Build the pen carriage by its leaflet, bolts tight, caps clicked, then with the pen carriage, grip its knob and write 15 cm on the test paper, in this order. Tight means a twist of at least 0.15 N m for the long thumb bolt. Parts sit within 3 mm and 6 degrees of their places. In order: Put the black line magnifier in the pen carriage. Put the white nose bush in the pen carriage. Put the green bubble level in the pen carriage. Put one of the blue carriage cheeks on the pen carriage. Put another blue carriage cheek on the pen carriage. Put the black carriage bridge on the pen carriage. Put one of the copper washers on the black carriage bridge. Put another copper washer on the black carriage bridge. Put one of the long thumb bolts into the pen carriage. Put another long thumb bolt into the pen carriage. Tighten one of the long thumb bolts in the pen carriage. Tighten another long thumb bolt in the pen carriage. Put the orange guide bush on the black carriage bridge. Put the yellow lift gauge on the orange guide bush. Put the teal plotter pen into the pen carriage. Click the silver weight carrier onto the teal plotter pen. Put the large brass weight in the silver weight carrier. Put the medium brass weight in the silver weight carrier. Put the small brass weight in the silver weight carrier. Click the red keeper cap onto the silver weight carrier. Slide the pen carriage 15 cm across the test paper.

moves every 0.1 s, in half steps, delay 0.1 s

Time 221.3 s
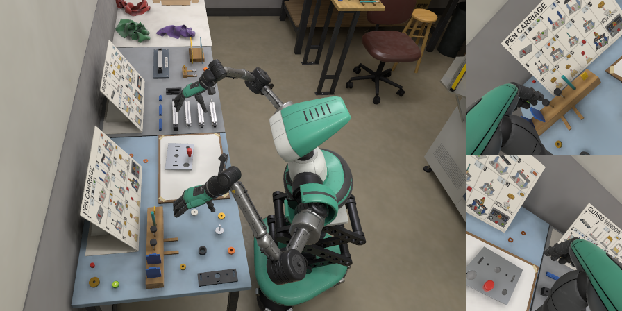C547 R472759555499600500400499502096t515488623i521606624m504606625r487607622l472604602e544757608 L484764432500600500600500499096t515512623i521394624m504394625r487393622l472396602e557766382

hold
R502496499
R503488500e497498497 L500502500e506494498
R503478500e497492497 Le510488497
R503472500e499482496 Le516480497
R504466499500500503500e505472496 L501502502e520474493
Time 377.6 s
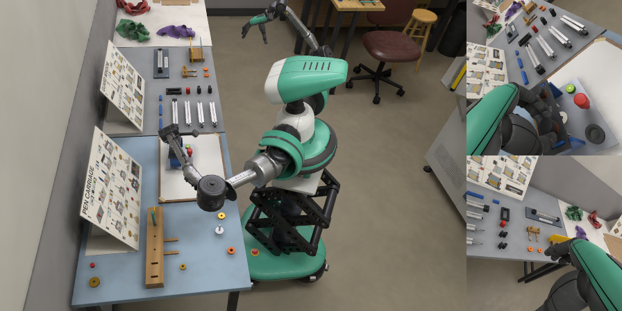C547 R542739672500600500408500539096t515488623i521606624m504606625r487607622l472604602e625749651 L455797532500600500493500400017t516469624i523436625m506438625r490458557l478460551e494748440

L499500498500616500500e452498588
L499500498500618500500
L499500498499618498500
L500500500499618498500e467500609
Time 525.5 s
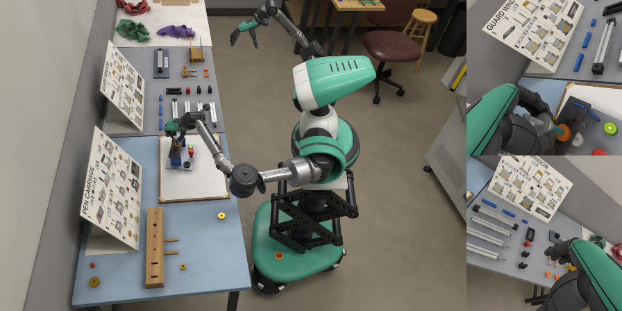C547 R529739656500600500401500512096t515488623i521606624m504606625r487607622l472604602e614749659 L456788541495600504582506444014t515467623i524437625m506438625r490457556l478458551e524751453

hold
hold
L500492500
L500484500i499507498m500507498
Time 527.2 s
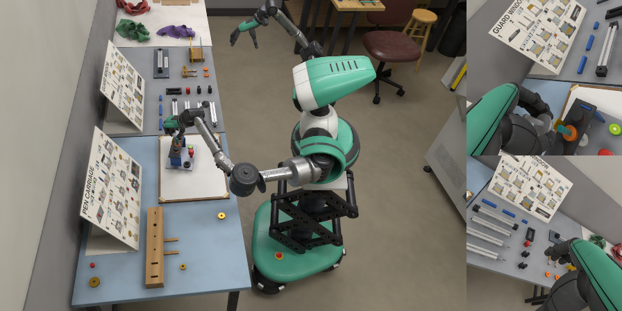C547 R529739656500600500401500512096t515488623i521606624m504606625r487607622l472604602e614749659 L456783540496600504582506444014t515467623i524438625m506438624r490457556l478458551e524749453

L511522509
L508518506t501492498i499505498
L503512503t500493498m500504498
L500508500i499504499
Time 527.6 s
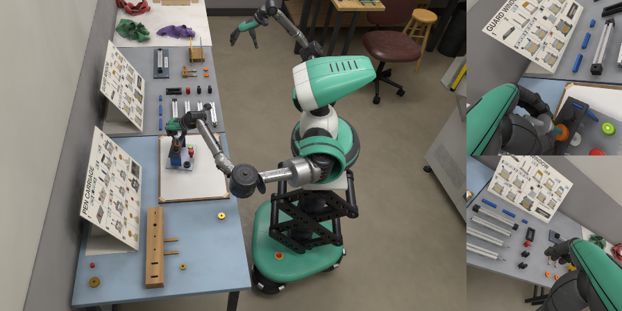C547 R529739656500600500401500512096t515488623i521606624m504606625r487607622l472604602e614749659 L457788541495600504582506444014t515468624i524438625m506438624r490457556l478458551e524752453

L499504498i499504499m500503499
L499504498t501492498i499505499m500504499
L499506498i499505498
L500510500
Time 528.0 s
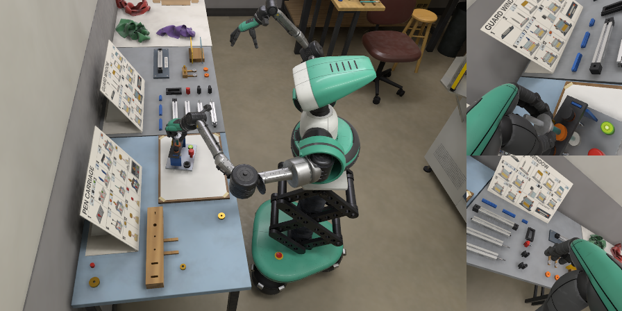C547 R529739656500600500401500512096t515488623i521606624m504606625r487607622l472604602e614749659 L457789541495600504582506444015t515468624i524438625m506438624r490457556l478458551e524752453

L500510500
L500510500
Lt500493498i499504499m500503499
Lt499500500i500500501m501500500
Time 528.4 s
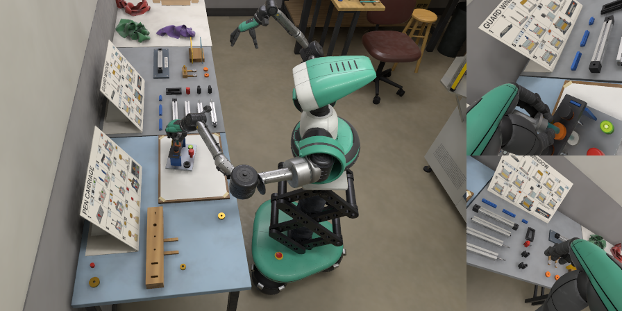C547 R529739656500600500401500512096t515488623i521606624m504606625r487607622l472604602e614749659 L457791541496600504582506444006t516463622i523442623m506441624r490457556l478458551e524753453

hold
Lt500502501i501499501m500499501r500501501l500501501
L500498500498500501500t500502501r500501502l501501502
L500498500494500502500r500501503l501501503
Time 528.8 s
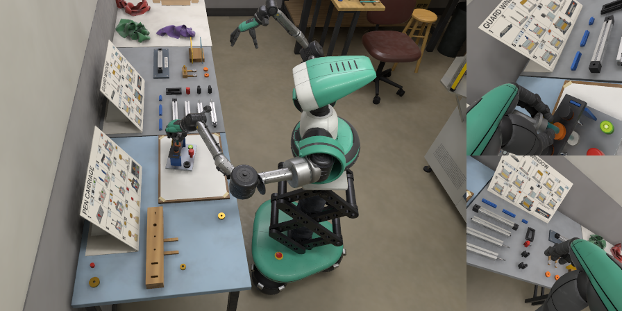C547 R529739656500600500401500512096t515488623i521606624m504606625r487607622l472604602e614749659 L457791541495600504582506444009t515464623i523441625m506441624r490458557l478459552e524753453

L501498502491500505500t500504501i500497501m500497501r500502509l501502507
L501500502491500508500
L501500502492500506500
Li500499500
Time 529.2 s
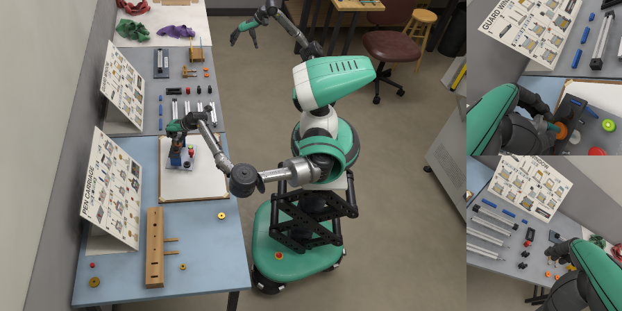C547 R529739656500600500401500512096t515488623i521606624m504606625r487607622l472604602e614749659 L457791541492600499582506443015t515468624i524438626m506438625r490460565l479461559e523751455

hold
hold
hold
hold
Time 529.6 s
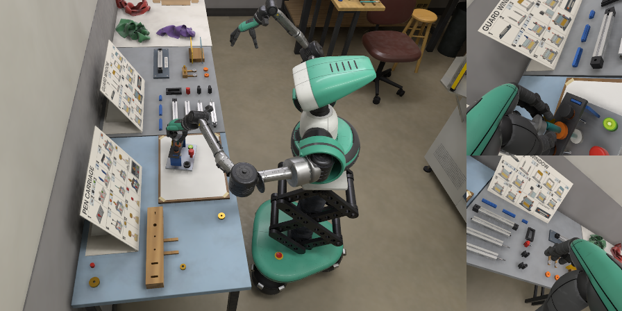C547 R529739656500600500401500512096t515488623i521606624m504606625r487607622l472604602e614749659 L457791541491600497582506443016t515468624i524438626m506438625r490460566l479461559e523751455

L500500500498500501500
L500500500497500503500
L500498500497500503500
L500498500495500504500
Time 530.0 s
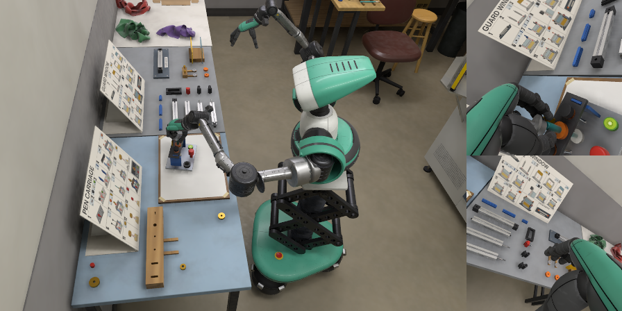C547 R529739656500600500401500512096t515488623i521606624m504606625r487607622l472604602e614749659 L457791541490599496582506443016t515468624i524438626m506438625r490460566l479461559e523751455

L499498498494500505500
L500498497493500504500
L499498498493498504500
L499498498494500505500
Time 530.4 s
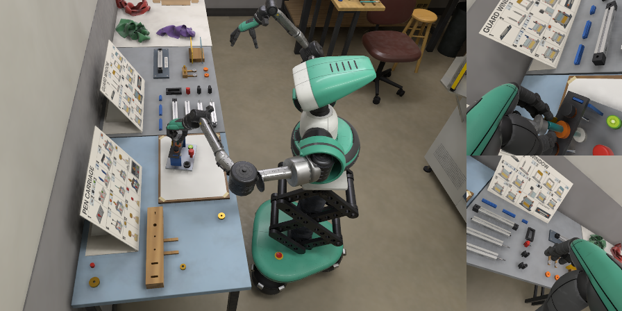C547 R529739656500600500401500512096t515488623i521606624m504606625r487607622l472604602e614749659 L457790541488599492582506443016t515468624i524438626m506438625r490460566l479461559e523750456

L500500500495500504500
L499498498495500504500
hold
hold
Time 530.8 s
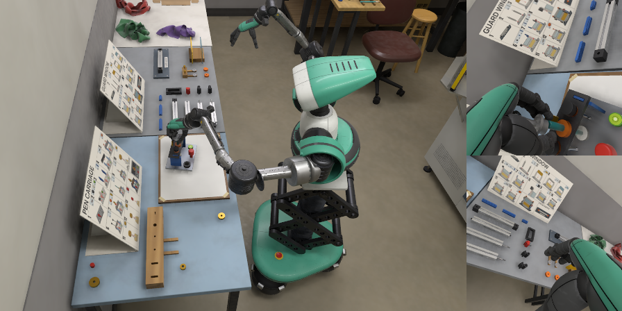C547 R529739656500600500401500512096t515488623i521606624m504606625r487607622l472604602e614749659 L456790541485598489582506443016t515468624i524438626m506438625r490460566l479461559e523750456

L502500499498500501500
hold
hold
hold
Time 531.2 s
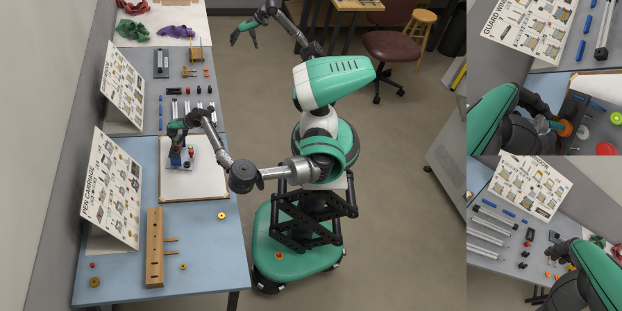C547 R529739656500600500401500512096t515488623i521606624m504606625r487607622l472604602e614749659 L456790540484598487582506443016t515468624i524438626m506437625r490460566l479461559e523750457

hold
hold
hold
L500498503
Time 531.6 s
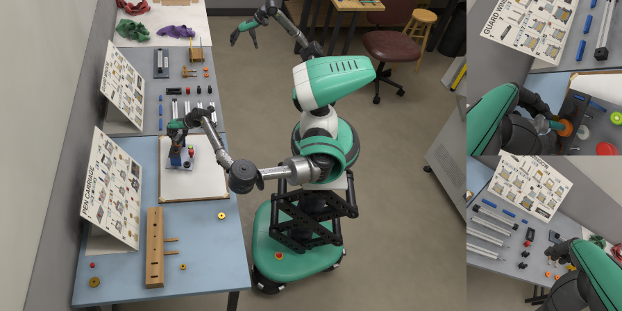C547 R529739656500600500401500512096t515488623i521606624m504606625r487607622l472604602e614749659 L456790540484598488582506443016t515468624i524438626m506437625r490460566l479461559e523750457

hold
hold
L502500499
hold
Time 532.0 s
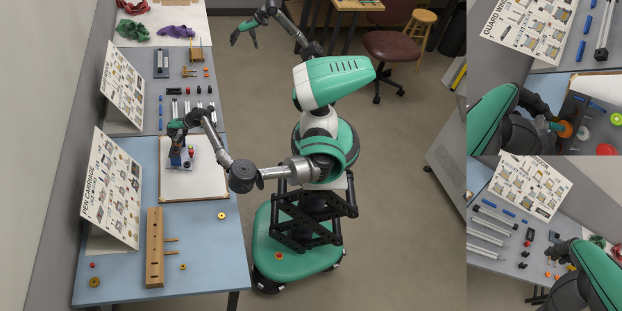C547 R529739656500600500401500512096t515488623i521606624m504606625r487607622l472604602e614749659 L456790541484598487582506443016t515468624i524438626m506437625r490460566l479461559e523750457

hold
hold
hold
hold
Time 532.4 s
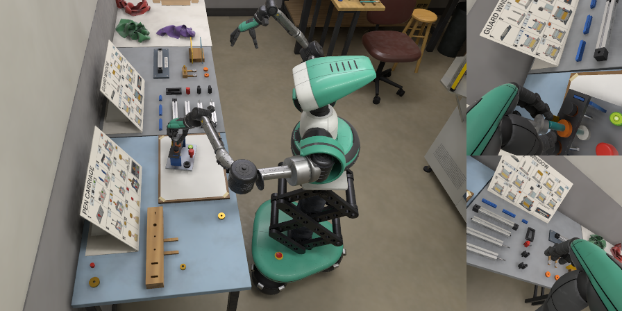C547 R529739656500600500401500512096t515488623i521606624m504606625r487607622l472604602e614749659 L456790541484598488582506443016t515468624i524438626m506437625r490460566l479461559e523750457

L500498500
hold
L500496500
L500496500
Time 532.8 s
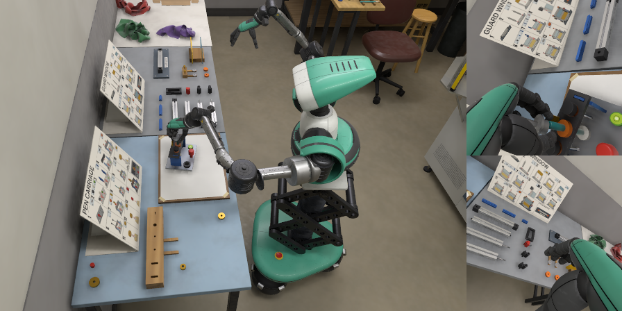C547 R529739656500600500401500512096t515488623i521606624m504606625r487607622l472604602e614749659 L456790541484598487582506443016t515468624i524438626m506437625r490460566l479461559e523750457

L500496500
L500496500
L501496502
hold
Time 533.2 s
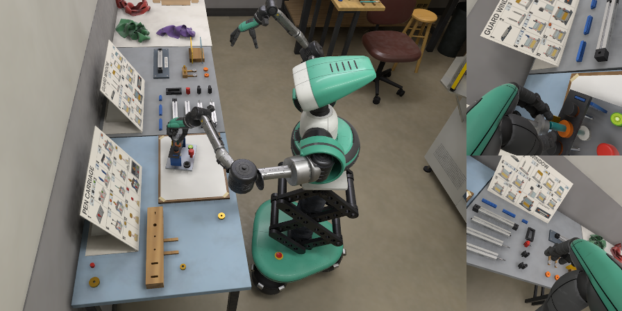C547 R529739656500600500401500512096t515488623i521606624m504606625r487607622l472604602e614749659 L456789541484598488582506443016t515468624i524438626m506437625r490460566l479461559e523749457

L503498503
hold
L503498503
hold
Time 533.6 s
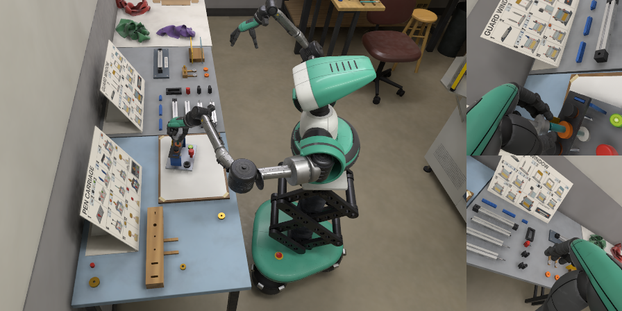C547 R529739656500600500401500512096t515488623i521606624m504606625r487607622l472604602e614749659 L457789541484598488582506443016t515468624i524438626m506437625r490460566l479461559e523749457

L500500503
L501500502
L501500502
hold
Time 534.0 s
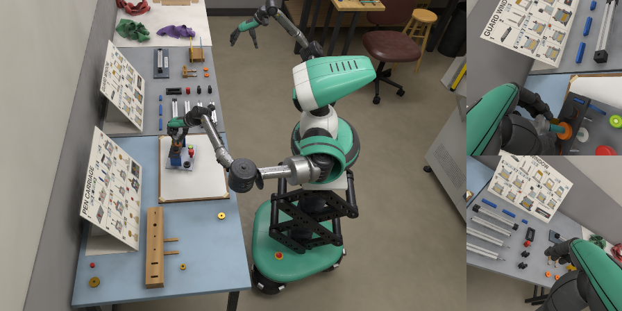C547 R529739656500600500401500512096t515488623i521606624m504606625r487607622l472604602e614749659 L457789542484598488582506443016t515468624i524438626m506437625r490460566l479461559e523749458

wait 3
L502500499500500503500
L503500500501500507500
L503500500502500509500
L503498500502500512500
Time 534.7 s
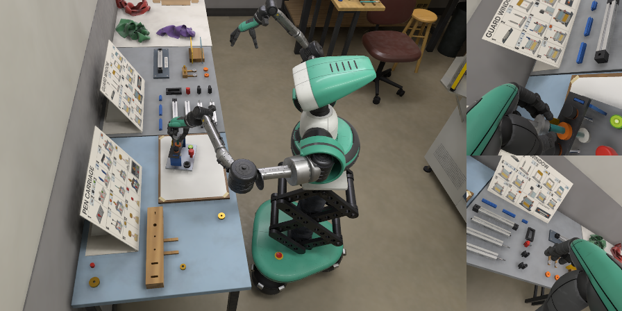C547 R529739656500600500401500512096t515488623i521606624m504606625r487607622l472604602e614749659 L457789542480597488582509443016t515468624i524438626m506437625r490460566l479461559e523750457

L504500499500500513500
L506500500500500513500
L506500500500500513500
L503500500502500512500
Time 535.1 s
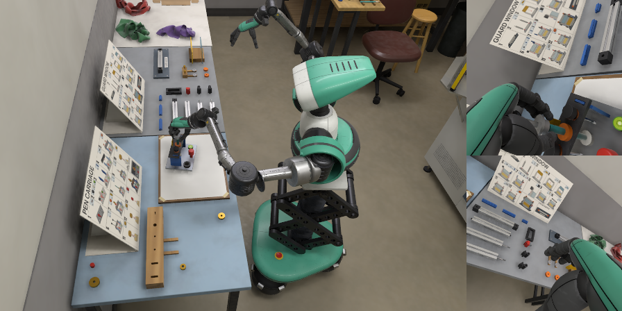C547 R529739656500600500401500512096t515488623i521606624m504606625r487607622l472604602e614749659 L457789542473596488581516443016t515468624i524438626m506437625r490460566l479461559e523750455

L503502500501500510500
L503502500501500507500
L503502500501500504500
L500502500500500503500
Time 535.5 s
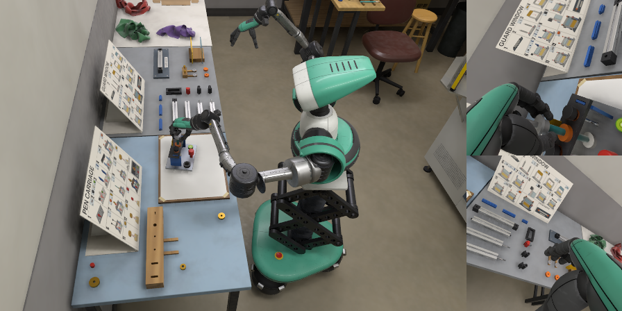C547 R529739656500600500401500512096t515488623i521606624m504606625r487607622l472604602e614749659 L457790542467594489580521443016t515469624i524438626m506437625r490460566l479461559e524751454

hold
L500502500
hold
L502502499
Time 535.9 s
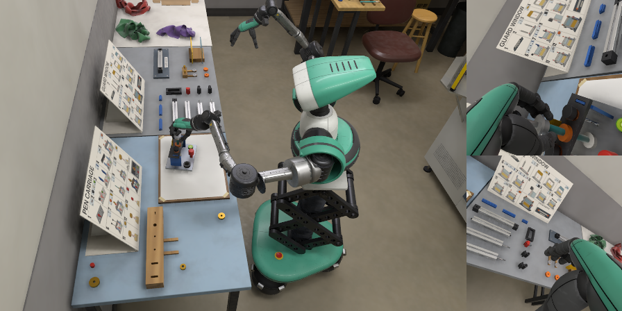C547 R529739656500600500401500512096t515488623i521606624m504606625r487607622l472604602e614749659 L457790542466593488579522443016t515469624i524438626m506437625r490460566l479461559e524751453

hold
L500502500
L500502500
Le500494500
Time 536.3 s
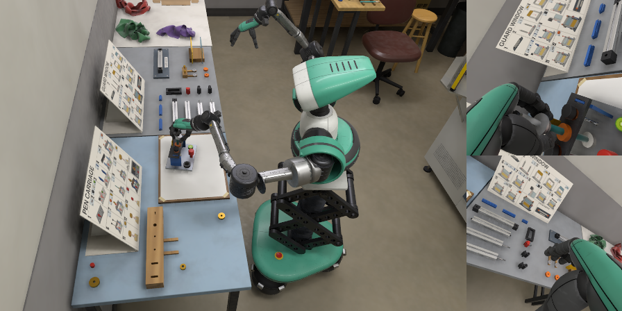C547 R529739656500600500401500512096t515488623i521606624m504606625r487607622l472604602e614749659 L457790542466593489579522443016t515469624i524438626m506437626r490460566l479461559e524752453

hold
hold
hold
hold
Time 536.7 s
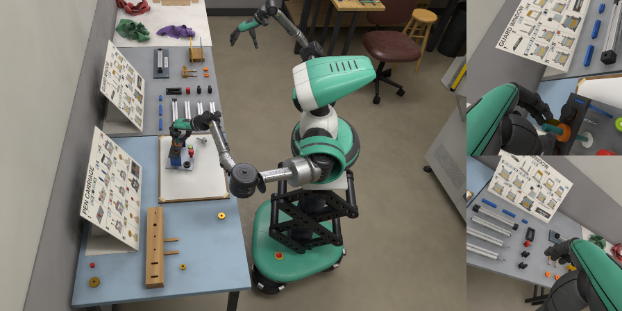C547 R529739656500600500401500512096t515488623i521606624m504606625r487607622l472604602e614749659 L457791542466593489579522443016t515469624i524438626m506437626r490460566l479461559e524751453

hold
hold
hold
hold
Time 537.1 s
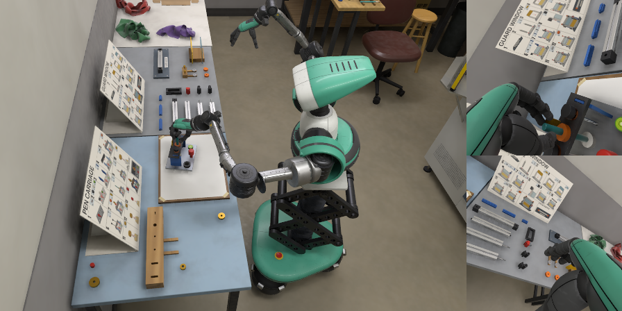C547 R529739656500600500401500512096t515488623i521606624m504606625r487607622l472604602e614749659 L457791542466593489579522443016t515469624i524438626m506437626r490460566l479461559e524751453

hold
hold
hold
hold
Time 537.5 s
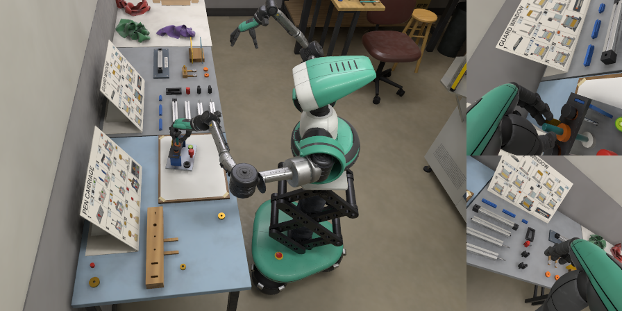C547 R529739656500600500401500512096t515488623i521606624m504606625r487607622l472604602e614749659 L457791542466593489579522443016t515469624i524438626m506437626r490460566l479461559e524751453

hold
hold
L500488500
L501474502
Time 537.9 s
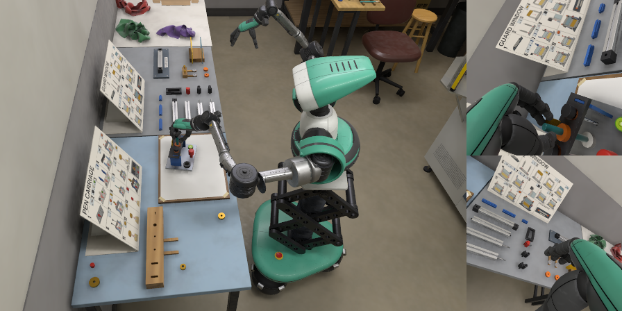C547 R529739656500600500401500512096t515488623i521606624m504606625r487607622l472604602e614749659 L457790542466593488579522443016t515469624i524438626m506437626r490460566l479461559e524751453

L505462506
L512462514
L522474529
L529490541
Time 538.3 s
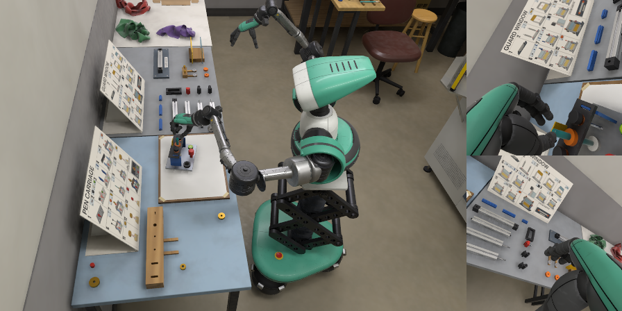C547 R529739656500600500401500512096t515488623i521606624m504606625r487607622l472604602e614749659 L459783545466593489579522443016t515469624i524438626m506437626r490460566l479461559e523748455

L525506536
L517512523
L508510509
hold
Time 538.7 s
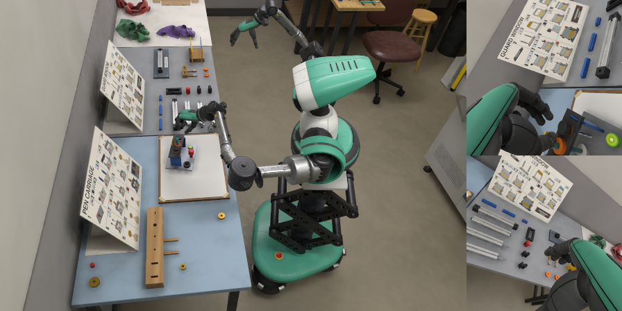C547 R529739656500600500401500512096t515488623i521606624m504606625r487607622l472604602e614749659 L463785550466593489579522443016t515469624i524438626m506437626r490460566l479461559e522749459

hold
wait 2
Lt500505501i500494501m500504497
Lt499518503i498479503m499515485
Lt500528502i495466501m499520467
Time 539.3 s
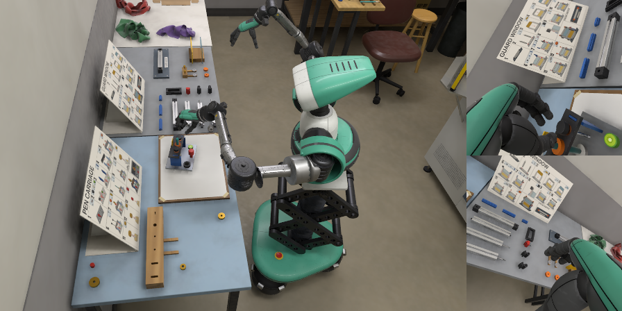C547 R529739656500600500401500512096t515488623i521606624m504606625r487607622l472604602e614749659 L463785550466593489579522443023t515475626i523429627m506444620r490460566l479461559e522749459

Lt500536498i495468498m500512460
Lt501527496i495478495m501504467
Lt500516496i496490496
Li497495498m501500493
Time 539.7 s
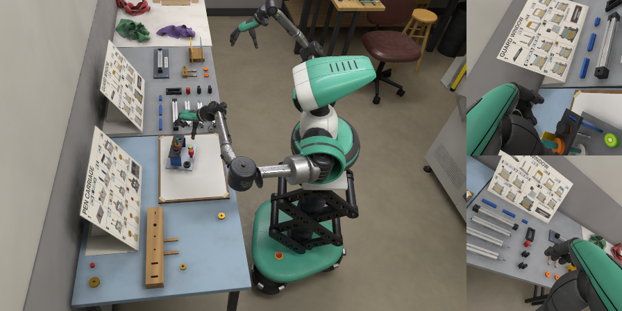C547 R529739656500600500401500512096t515488623i521606624m504606625r487607622l472604602e614749659 L463785550466593489579522443067t515510624i517399625m506457577r490460566l479461559e522749459

hold
hold
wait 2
B500500499
B502499493
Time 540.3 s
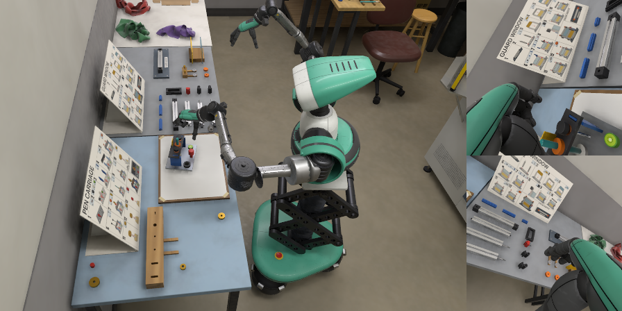C547 R529739656500600500401500512096t515488623i521606624m504606625r487607622l472604602e614749659 L463785550466593489579522443071t515512623i515396624m507457575r490460566l479461559e522749459

B504498482
B507497469
B509495457
B512493447
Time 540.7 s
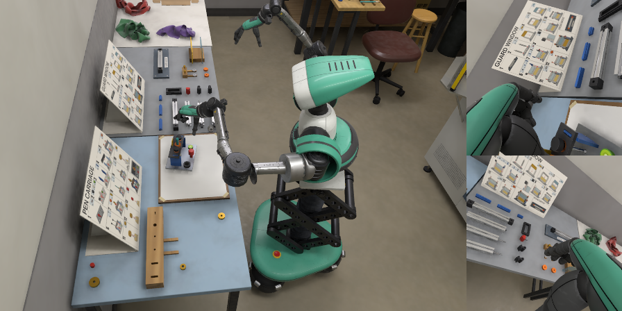C547 R535739662500600500402500518096t515488623i521606624m504606625r487607622l472604602e618749660 L463785560465593491576522439071t515512623i515396624m507457575r490460566l479461559e518749464

B514492438
L501500502 B515492430
B517491423
B518490418
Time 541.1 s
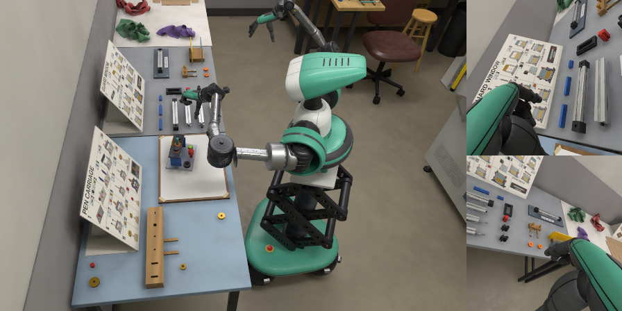C547 R558739681500600500407500538096t515488623i521606624m504606625r487607622l472604602e641749661 L467785595464593498562522424071t515512623i515396624m507457575r490460566l479461559e500749492

B518490415
B518490415
B518490416
B518490419
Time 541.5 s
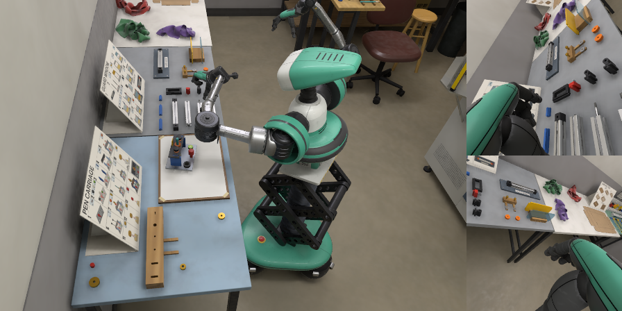C547 R584739694500600500417500556096t515488623i521606624m504606625r487607622l472604602e659749658 L477785629465593505545522413071t515512623i515396624m507457575r490460566l479461559e490749517

B517490424
B516491430
B513493438
B511494448
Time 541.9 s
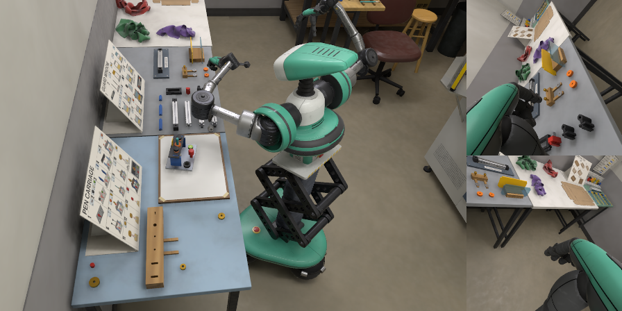C547 R613740702500600500431500572096t515488623i521606624m504606625r487607622l472604602e679749651 L495785661466593512526522406071t515512623i515396624m507457575r490460566l479461559e484749549

B509495459
B507497471
B504499483
hold
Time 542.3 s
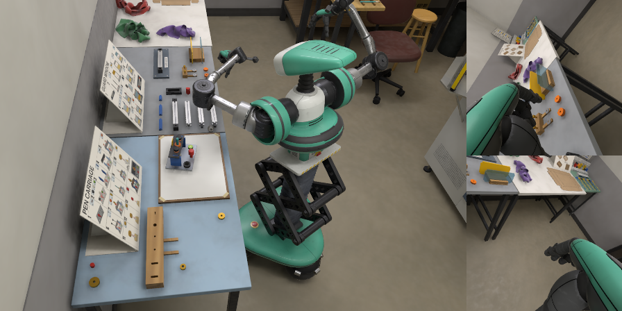C547 R629740703500600500439500579096t515488623i521606624m504606625r487607622l472604602e691749644 L507785675468593516515522404071t515512623i515396624m507457575r490460566l479461559e484749569

hold
hold
hold
hold
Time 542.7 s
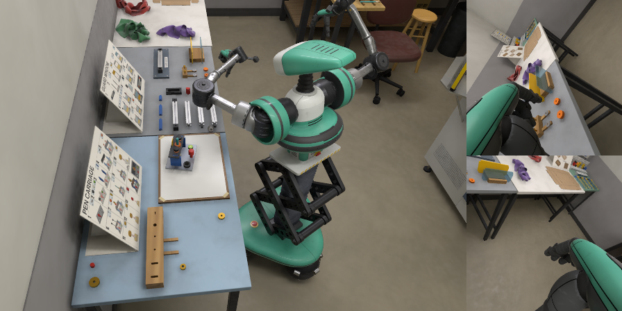C547 R629739703500600500439500579096t515488623i521606624m504606625r487607622l472604602e691749644 L507785675468593516515522404071t515512623i515396624m507457575r490460566l479461559e484749569

hold
hold
hold
hold
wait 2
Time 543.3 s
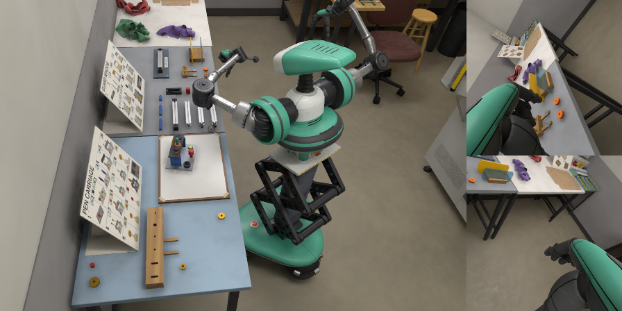C547 R629739703500600500439500579096t515488623i521606624m504606625r487607622l472604602e691749644 L507785675468593516515522404071t515512623i515396624m507457575r490460566l479461559e484749569

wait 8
L497496487499502498500t500496502i500502501
L495494475500506497500t500494502i500503501
L493494467498514494500t500493502i500502501
L492500462495520491500t500490502i500505502m500500498r500500498l500500499
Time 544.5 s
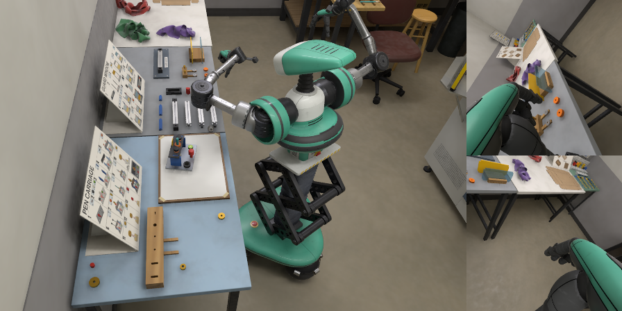C547 R629739703500600500439500579096t515488623i521606624m504606625r487607622l472604602e691749644 L506785671470594517511521403064t515507625i515398625m507457575r490460566l479461559e481749565

L489502459494528487500t500497500i500504500m499500500r499500500l500500501
L488504458491532484500t500498499i499506500r500500501l500500501
L486504449491534484500t500500499m500500501r500500501l500500501
L485504442491536484500t500496500i500504500
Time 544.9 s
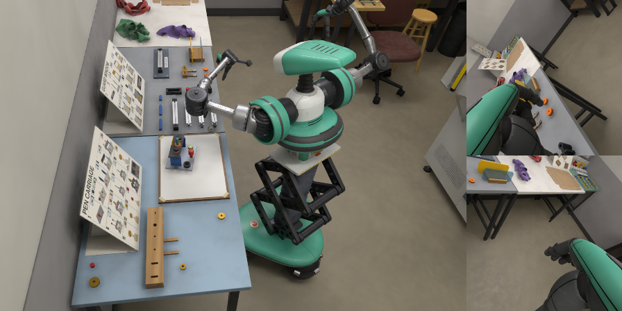C547 R629739703500600500439500579096t515488623i521606624m504606625r487607622l472604602e691749644 L505785664481597517495516401056t515502625i515405626m506457574r490460566l479461560e477750556

L483508436491536484500t500496500i500504500
L484508435491536484500t500493500i500506500
L484510435490534482500t500492500i500504500
L483510436490534482500t500495500i500505500
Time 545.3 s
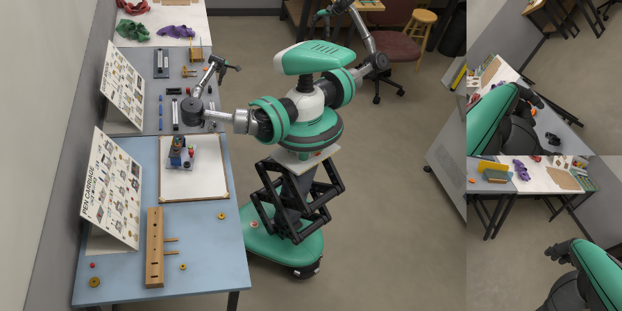C547 R629739703500600500439500579096t515488623i521606624m504606625r487607622l472604602e691749644 L503787649498599514470513405046t515495625i515411626m506457574r490460566l479461560e473754540

L483512436490536482500t500497500i500504500
L483514436489536483500t500495500i500506500
L485516436487536485500t500492500i500504500
L484518438488536486500t500495500i500504500e500510479
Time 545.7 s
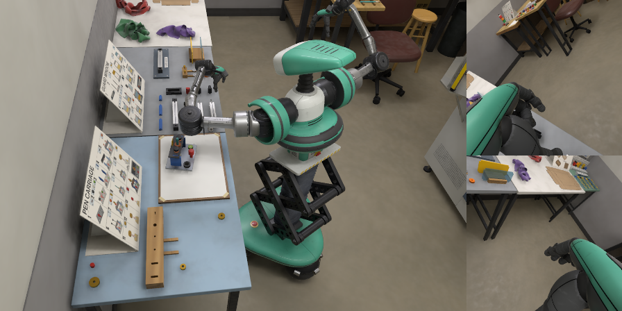C547 R629739703500600500439500579096t515488623i521606624m504606625r487607622l472604602e691749644 L500790638510599507451511413038t515490625i515417626m506457574r490460566l479461560e473757533

L485520439485536489500i500504500e500504487
L486518441482534491500t500498500i500505500
L489520441479536494500t500497500i500504500
L489520441481536496500t500497500i500504500
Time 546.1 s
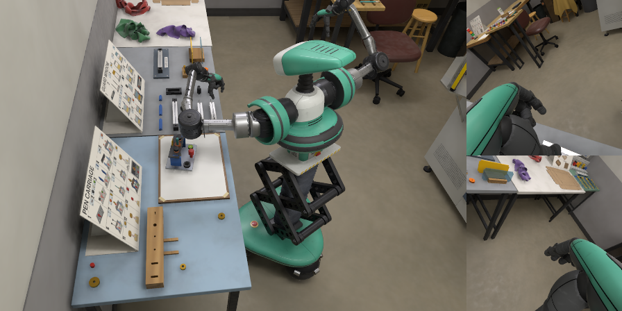C547 R629739703500600500439500579096t515488623i521606624m504606625r487607622l472604602e691749644 L498794624517598493430507429030t515485625i515423626m506457574r490460566l479461560e473758530

L488522439481536496500t500499500
L486524441481536496500t501494499i501507499m500500499r500500499l500500499
L489526441479536494500t500499500i500502500m499500500r500500499l501500500
L489526441479536494500t500495499i500506499m500500499l500500499
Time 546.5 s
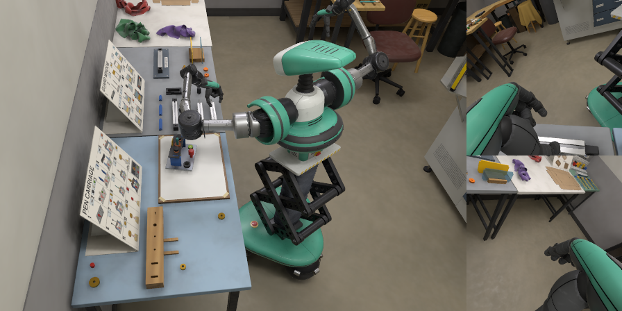C547 R629739703500600500439500579096t515488623i521606624m504606625r487607622l472604602e691749644 L496798611517596477415502447023t515481624i516428625m506457574r490460566l479461559e473760530

L489526441481536496500t500499500i500499500m500500501r500500501l500500501
L491524442481538496500i500499500
L493520451481538496500m500500501
L493518461481536496500t500499500i499500500e502502524
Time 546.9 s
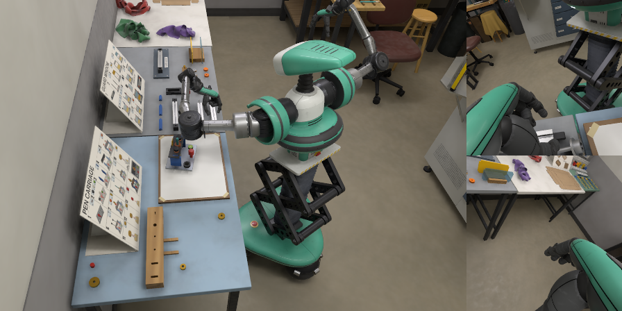C547 R629739703500600500439500579096t515488623i521606624m504606625r487607622l472604602e691749644 L494803600513591461405501470023t515480624i515427625m506457575r490460566l478461560e473762532

L494518465483530499500t500496500i500504500m500500499r500500499l500500499
L494518465486524499500t500499500i500501500m500499500
L497518469492516499500
L498518476494510500500
